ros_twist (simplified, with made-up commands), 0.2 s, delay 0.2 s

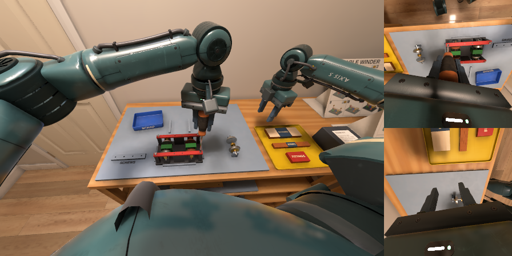R 388 -430 159, 0 0 -100, -100 8 0, 50. L 349 -138 223, -1 0 -100, 52 86 0, 29. Base. Head -18 47. Camera 105 -24 498, 65 -21 -73, -31 -95 0

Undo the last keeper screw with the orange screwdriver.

right_twist: {linear: {x: 0.000, y: 0.000, z: 0.000}, angular: {x: 0.00, y: 0.00, z: 0.00}}
right_gripper: {position: 0.050}
left_twist: {linear: {x: 0.000, y: 0.002, z: 0.000}, angular: {x: 0.01, y: -0.01, z: 2.15}}
left_gripper: {position: 0.000}
cmd_vel: {linear: {x: 0.000, y: 0.000}, angular: {z: 0.00}}
head: {pan: 0.00, tilt: 0.00}
